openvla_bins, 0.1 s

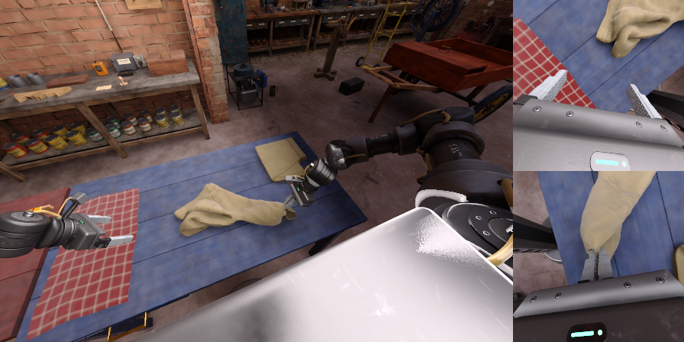R 125 139 701, -46 66 60, -28 -75 60, 4. L -449 186 548, 23 28 93, 86 40 -33, 110. Base. Camera 1547, 0 -63 -78

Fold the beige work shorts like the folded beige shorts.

128 128 128 128 128 128 5 131 127 135 126 126 132 234 128 128 128
